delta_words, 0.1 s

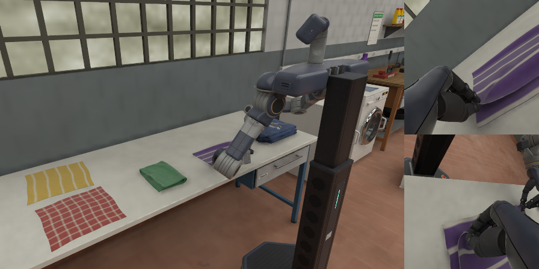R 303 779 1599, -5 100 6, -14 5 -99, 0, tips 15 48 121, 16 59 126, 3 55 124, -13 51 121, -28 53 109. L 99 777 1396, -31 87 39, 54 50 -68, 0, tips 14 -41 125, 21 -51 126, 4 -49 124, -12 -47 122, -28 -49 109. Base. Camera 1611, 0 40 92, 100 0 0

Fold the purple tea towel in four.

R right 7 down 5 near 1 ccw 1t504523486i503478491m501493496r500501500l500500500 L right 2 down 4 near 4 tipaway 2 tipleft 1t505463480i498522489m501508496l500499500 B500500500
